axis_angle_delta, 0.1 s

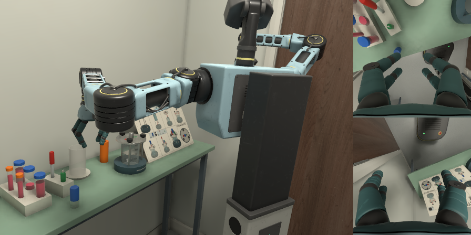R 366 -301 411, 0 0 -100, 0 100 0, 112, tips 19 -66 131, 19 66 131, -19 66 131, -19 -66 131. L 265 467 219, 0 -1 -100, 9 -100 1, 44, tips 19 30 131, 19 -30 131, -19 -30 131, -19 30 131. Base. Camera -627 680 546, 82 -51 -24, -51 -86 8

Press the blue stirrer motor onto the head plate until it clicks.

right position: 0.0 0.0 0.0; rotation: -0.27 -0.96 -0.03 0.1
left position: -3.6 4.5 -0.4; rotation: 0.75 0.66 0.04 0.8; gripper: 4.4; thumb: 0.0 0.0 0.0; index: 0.0 0.0 0.0; middle: 0.0 0.0 0.0; ring: 0.0 0.0 0.0
base: 0.0 0.0 0.0
